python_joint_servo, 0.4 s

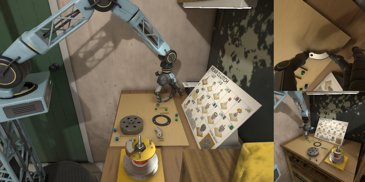R joints 7 53 8 84 -9 43 -3, 831 -24 35, 1 1 -100, 99 13 1, 66, tips 0 -46 176, 30 109 169, 0 43 178, -30 110 169. Torso joints 530. Camera 329 -831 570, 31 83 -46, 93 -37 -4
arm.servo_j([0.128, 0.923, 0.144, 1.473, -0.156, 0.747, -0.059])
arm.gripper.move(0.066)
arm.move_thumb(0.000, -0.046, 0.176)
arm.move_index(0.030, 0.109, 0.169)
arm.move_middle(0.000, 0.043, 0.178)
arm.move_ring(-0.030, 0.110, 0.169)
torso.move(0.530)

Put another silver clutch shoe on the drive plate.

arm.gripper.move(0.067)
arm.move_thumb(0.000, -0.047, 0.176)
arm.move_index(0.030, 0.108, 0.170)
arm.move_middle(0.000, 0.044, 0.178)
arm.move_ring(-0.030, 0.111, 0.168)
